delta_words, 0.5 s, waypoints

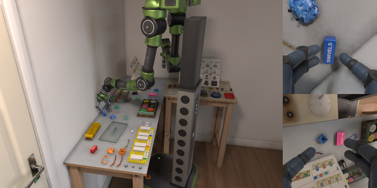R 219 642 2009, -7 94 -34, -18 -35 -92, 48, tips 0 -33 145, 12 32 146, -12 32 147. L -313 847 1513, 0 100 0, -91 0 -41, 33, tips 0 25 146, 12 -25 146, -12 -25 147. Base. Camera 893, 0 42 91, 100 1 0

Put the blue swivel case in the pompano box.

R right 0 tipaway 0 open 1t500500500i500500500m500500500 L down 13 ccw 1 close 9t500495499i500505500m500506500 B500500500
